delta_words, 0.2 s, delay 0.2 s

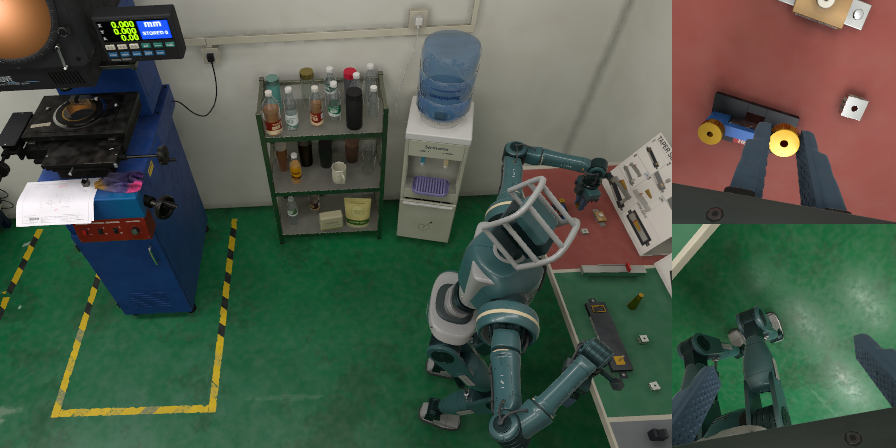R 628 1442 576, 0 100 1, -45 1 -90, 110. L 935 1564 1370, 1 100 1, 12 1 -99, 22. Base. Camera 1654, -3 77 64, 100 3 0

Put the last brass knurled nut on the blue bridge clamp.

R right 0 L left 33 down 20 near 9 ccw 12 close 8 B500500500
